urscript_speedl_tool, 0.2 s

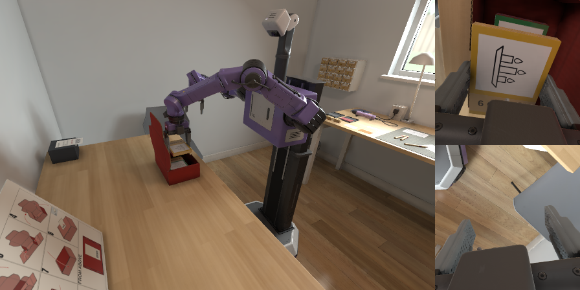R -137 432 1321, 0 100 0, -97 0 23, 94. L -166 456 871, 1 100 0, -87 1 -49, 89. Base. Camera 579, 2 45 89, 100 -3 0

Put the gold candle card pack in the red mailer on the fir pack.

speedl(in_tool([0.000, 0.000, 0.000, 0.00, 0.00, 0.00]), a=5) # right
rq_move(1) # right
speedl(in_tool([-0.001, 0.009, 0.026, 0.01, -0.03, 0.00]), a=5) # left
rq_move(20) # left
set_base([0.000, 0.000, 0.00])
